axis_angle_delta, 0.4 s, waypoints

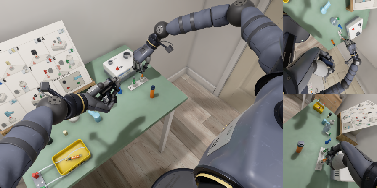R 592 -222 90, 0 0 -100, 36 93 0, 2, tips 15 38 124, 24 53 125, 6 57 125, -10 40 59, -22 40 54. L 480 40 304, -2 -99 12, 3 12 99, 12, tips 15 -32 124, 24 -60 125, 6 -58 125, -10 -43 56, -22 -42 51. Base. Camera 139 287 786, 40 -45 -80, -74 -67 1

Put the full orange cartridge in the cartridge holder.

right position: -0.8 0.9 5.9; rotation: 1.00 0.06 -0.01 5.5; gripper: 0.0; thumb: 0.0 0.6 -0.2; index: -0.1 -0.3 -0.1; middle: 0.0 -0.5 -0.2; ring: 0.0 0.2 -0.2; little: 0.0 0.2 -0.2
left position: 0.0 0.0 0.0; rotation: -0.32 -0.95 -0.05 0.3; gripper: 0.0; thumb: 0.1 -1.5 -0.4; index: -0.2 0.8 -0.3; middle: 0.1 0.7 -0.3; ring: 0.0 0.0 0.0; little: 0.1 0.1 0.1
base: 0.0 0.0 0.0
